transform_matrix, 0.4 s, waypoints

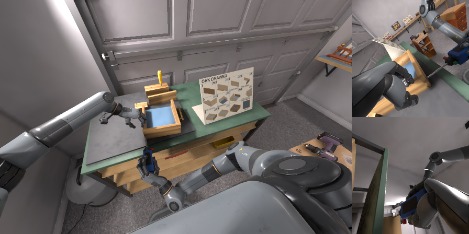R 379 33 48, 100 -6 3, 3 81 58, 35, tips 2 23 121, 25 68 124, 6 79 124, -15 71 121. L 577 44 99, -4 -8 -100, 7 99 -8, 30, tips 17 -23 123, 26 -69 126, 6 -70 124, -15 -70 121. Base. Camera 115 -26 634, 63 -22 -75, -33 -94 0
right matrix: 0.058 0.033 0.998 0.379 0.576 0.815 -0.061 0.033 -0.815 0.579 0.028 0.048; gripper: 0.035; thumb: 0.002 0.023 0.121; index: 0.025 0.068 0.124; middle: 0.006 0.079 0.124; ring: -0.015 0.071 0.121
left matrix: -0.997 0.070 -0.041 0.577 0.073 0.994 -0.079 0.044 0.035 -0.082 -0.996 0.099; gripper: 0.030; thumb: 0.017 -0.023 0.123; index: 0.026 -0.069 0.126; middle: 0.006 -0.070 0.124; ring: -0.015 -0.070 0.121
base: 0.000 0.000 0.000

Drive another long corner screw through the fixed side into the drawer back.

right matrix: 0.056 0.046 0.997 0.390 0.590 0.805 -0.071 0.031 -0.806 0.592 0.018 0.047; gripper: 0.020; thumb: 0.021 0.068 0.102; index: 0.023 0.044 0.115; middle: 0.006 0.061 0.119; ring: -0.015 0.069 0.121
left matrix: -0.995 0.083 -0.060 0.573 0.085 0.996 -0.029 0.048 0.057 -0.034 -0.998 0.070; gripper: 0.033; index: 0.026 -0.074 0.127; middle: 0.006 -0.070 0.125
